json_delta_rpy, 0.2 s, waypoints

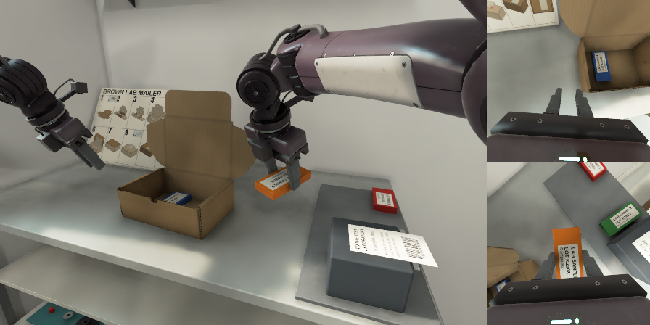R 398 -267 915, 38 -20 -90, -68 -72 -12, 51. L 429 167 915, 44 -24 -87, -47 -89 0, 26. Base. Camera -115 -252 1123, 94 12 -33, 13 -99 0

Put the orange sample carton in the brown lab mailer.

{"right": {"position": {"x": -9.4, "y": 47.7, "z": -2.8}, "rotation": {"roll": -0.4, "pitch": -2.4, "yaw": 5.0}, "grip": 0.41}, "left": {"position": {"x": 0.7, "y": 0.1, "z": -0.1}, "rotation": {"roll": 0.1, "pitch": 0.0, "yaw": 0.0}}, "base": {"forward": 0.1, "left": 0.0, "turn_left": 0.0}}
